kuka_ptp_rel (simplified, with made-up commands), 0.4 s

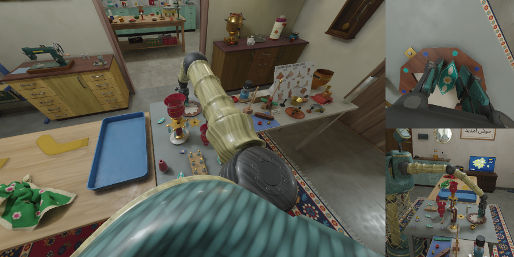R joints 100 34 -6 48 0 -50 -38, 827 -735 46, 0 0 -100, 7 -100 0, 40. Torso joints 831. Base. Head -48 49. Camera 103 -59 817, 44 -48 -76, -74 -67 0

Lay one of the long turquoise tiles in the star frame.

PTP_REL {A1 -1.13, A2 0.03, A3 0.46, A4 -0.82, A5 0.22, A6 0.12, A7 -0.11}
GRIP(30.1)
